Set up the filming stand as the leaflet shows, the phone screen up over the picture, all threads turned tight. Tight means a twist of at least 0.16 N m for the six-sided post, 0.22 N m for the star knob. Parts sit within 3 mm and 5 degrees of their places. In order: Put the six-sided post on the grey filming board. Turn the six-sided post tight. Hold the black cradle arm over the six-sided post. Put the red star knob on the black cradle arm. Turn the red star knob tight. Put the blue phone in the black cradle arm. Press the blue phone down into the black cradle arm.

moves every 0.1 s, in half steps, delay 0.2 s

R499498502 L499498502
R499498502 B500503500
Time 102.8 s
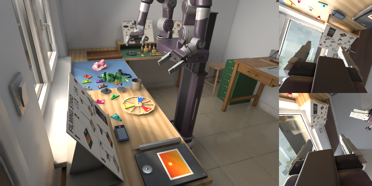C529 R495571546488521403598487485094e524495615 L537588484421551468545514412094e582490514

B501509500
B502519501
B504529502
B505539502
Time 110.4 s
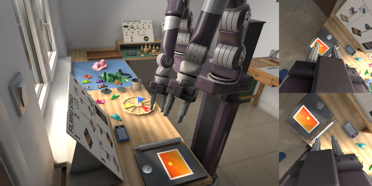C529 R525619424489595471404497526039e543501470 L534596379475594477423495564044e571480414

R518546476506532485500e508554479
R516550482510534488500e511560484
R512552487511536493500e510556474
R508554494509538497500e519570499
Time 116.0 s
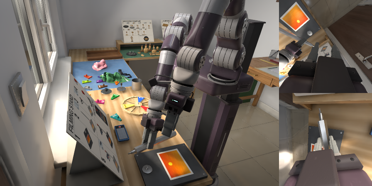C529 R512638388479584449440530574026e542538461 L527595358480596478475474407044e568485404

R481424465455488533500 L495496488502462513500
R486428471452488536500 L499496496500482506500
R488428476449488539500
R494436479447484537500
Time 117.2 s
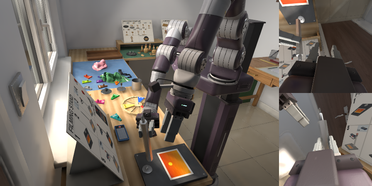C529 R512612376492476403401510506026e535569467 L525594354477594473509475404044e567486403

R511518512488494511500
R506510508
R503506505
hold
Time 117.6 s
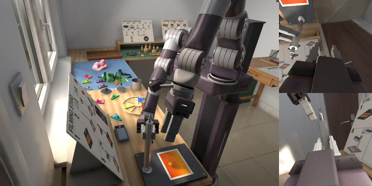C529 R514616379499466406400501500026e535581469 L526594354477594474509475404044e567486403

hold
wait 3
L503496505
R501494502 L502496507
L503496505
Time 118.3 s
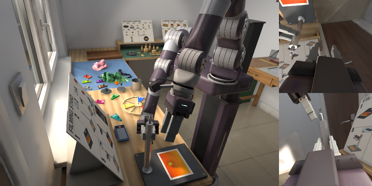C529 R514617379499466406400501500026e535581469 L526594354477594474509475404044e567486403

hold
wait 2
R503498503
R507502506
R508504507
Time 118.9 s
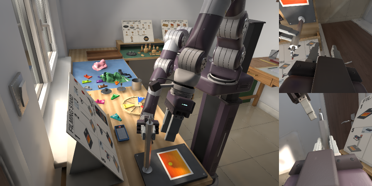C529 R514616379499466406400501500026e535581469 L526594354477594474509475404044e567486403

R507502506
R505502504
R503502503
R501502502
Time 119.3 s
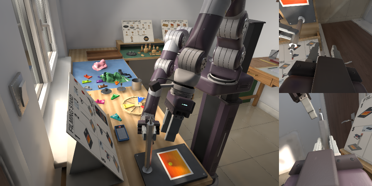C529 R515618379499466406400501501026e535582469 L526594354477594474509475404044e567486403

R501504502
R501504502
R501502502
R501504502
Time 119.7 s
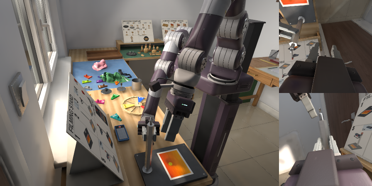C529 R515619379499466406400501500026e535584469 L526594354477594474509475404044e567486403

R503504503
R503504503
R501504502
R501502504
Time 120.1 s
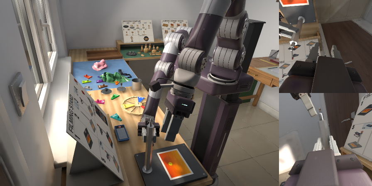C529 R515621379499466406400501501026e536585470 L526594354477594474509475404044e567486403

R501496502
R501496502500500500500
hold
hold
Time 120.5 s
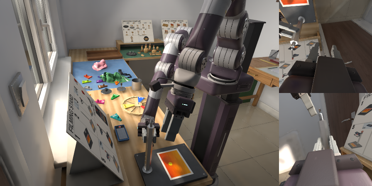C529 R515621379499466406400500500026e536586470 L526594354477594473509475404044e567486403

hold
hold
R501498502500500500522
hold
hold
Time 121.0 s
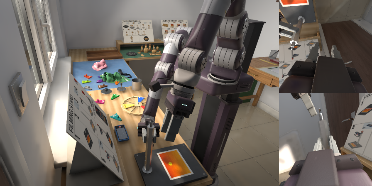C529 R515621379500466406400500500044e536585470 L526594354477594474509475404044e567486403

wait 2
R502500509 L499496510502502499500
R502502515 L494492521506504495500
R501506532 L486486542509510490500
R500512550500502500500 L475482563515516486500
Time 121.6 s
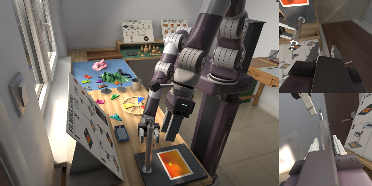C529 R515621380499466406400500500048e535585470 L526594355478594475508476403044e567485404

R496510562504506499500 L470480581518522480500
R495504565511510497500 L467482590521524477500
R496498549511510499500e486454498 L476488568518518482500
Re485472487
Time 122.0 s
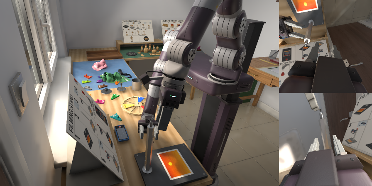C529 R515624390497469405400501503048e533579473 L520591368487598487493486401044e564485409

Re482488476 Le498504499
R502498501e481492473 Le499504498
Re482492476 Le499500498
Re483494478 L500498506e498500499
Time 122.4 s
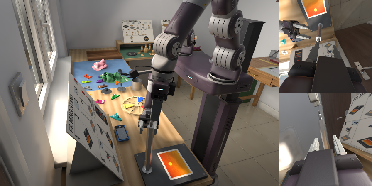C529 R514624394493473404400501507048e531576470 L518590374493600494487493401044e562485410

Re485496479 Le500500500
R498496506502502499533 L500498506501502498500
R488492532515514498500e483454489 L493504525506506493500
R477486564528528496500 L486510542510512488500
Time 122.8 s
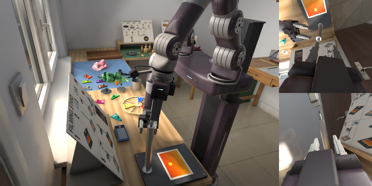C529 R514624395493473404400501507048e528574465 L518590374492600494487493401044e562485410

R470486581537534494500 L489514538508510488500
R469490583539534495500 L495514524504506493500
R467494582541534495500 L499510510
R466496586543536496500
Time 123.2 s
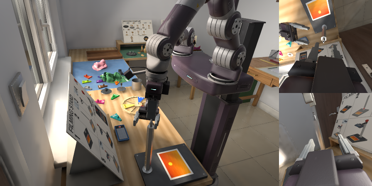C529 R509622407474494404403501526081e524555464 L515593380500600499481499402044e557488410

R464498587545536495500
R465500590545534495500 L501498502
R467500590547528491500 L501498502
R468502588545522488500
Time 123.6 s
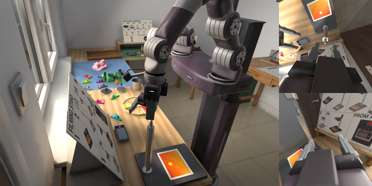C529 R503621422455520413411494545081e524542466 L515594381500600500480500402044e557488410

R465502590547518483500
R464502592548516479500
R461500589547514476500
R457502583543514473500
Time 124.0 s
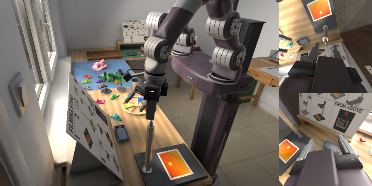C529 R496622440445550433418483555081e522525473 L515594381500600500480500402044e557488410

R453502582543514469500
R452500586541514466500
R453498588540512464500
R458498586537510461500
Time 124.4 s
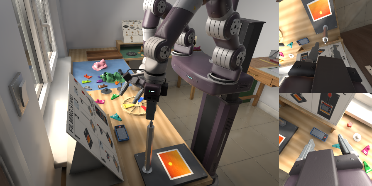C529 R485623460453580461420481557081e518507489 L515594381500600500480500402044e557488410

R471498571527508466500
R477496556521508477500
R483496545516506482500e478498517 Le498504499
R486496540511504483500e480502519
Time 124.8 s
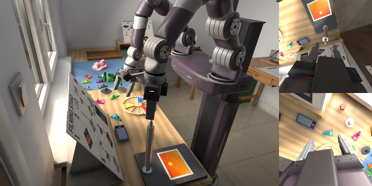C529 R478623474471594481420487558081e515503496 L515594381500600500480500402044e557488410

R480498559506504481500e474506538
R471496585501506482500e470508560
R470496602493508488500e472504575
R472494602485508500500e479498586
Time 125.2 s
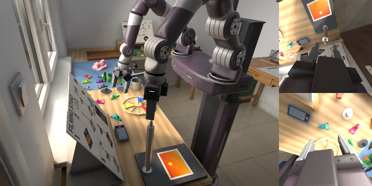C529 R473622486485598491421494560081e509504505 L515594381500600500480500402044e557488410

R485494592481504509500e488496582
R501494582481502515500e503496576 Le498502499
R512496566485502514500e514500565 Le498502499
R514496544490500512500
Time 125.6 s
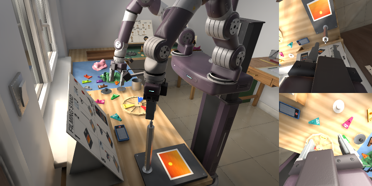C529 R468622504486597482423501564081e507503519 L515594381500600500480500402044e557488410

R514498523494498507500
R510498509
hold
hold
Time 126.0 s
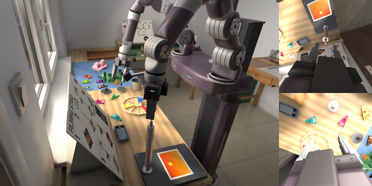C529 R471621514478594474423500564081e510503529 L515594381500600500480500402044e557488410

hold
hold
hold
hold
R502500499 L502500499
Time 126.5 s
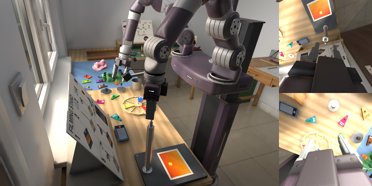C529 R471621514478594474423500564081e510503529 L515594381500600500480500402044e557488410

hold
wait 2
R504500501 L504506501500494500500
L506514500500486500500
L506528500502478501500
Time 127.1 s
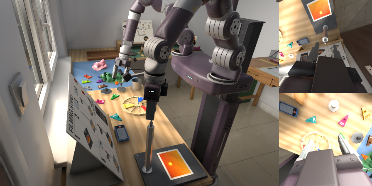C529 R471621514478594474423500564081e510503529 L515594381500600500480500402044e557488410

L508540500502472501500
L506550500500478500500
L504552499500488500500
L502552501500496500500
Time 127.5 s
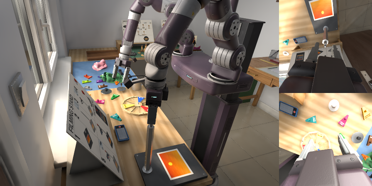C529 R471621514478594474423500564081e510503529 L516601381500600501497501400044e553492407

R502498501 L504550501
L504536501
L502522501
L502510501
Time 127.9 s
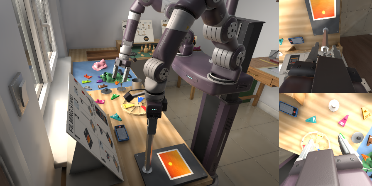C529 R471621514478594474423500564081e510503529 L517612381500600501500501400044e549498403

L502502501
hold
L502498501500500500460
L502498501500500500460
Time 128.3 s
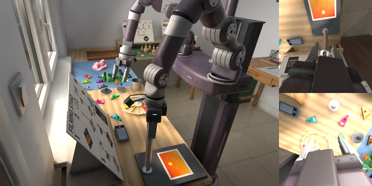C529 R471621514478594474423500564081e510503529 L517614381500600501500501400044e548498403

L502498501500500500470
hold
hold
hold
